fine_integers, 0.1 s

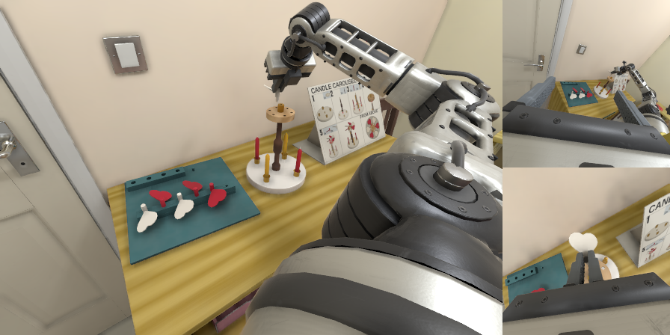R 365 -656 291, 49 -44 -75, -67 -74 0, 9. L 345 166 499, 45 -88 -17, -86 -48 20, 110. Base. Head -58 37. Camera 87 -74 482, 43 -68 -60, -84 -54 0
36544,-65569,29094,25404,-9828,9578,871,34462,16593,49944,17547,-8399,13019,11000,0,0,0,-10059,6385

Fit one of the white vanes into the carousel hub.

36529,-65619,28052,25314,-9908,9496,0,34481,16576,49943,17547,-8399,13017,11000,-19,-1,1,-10049,6383
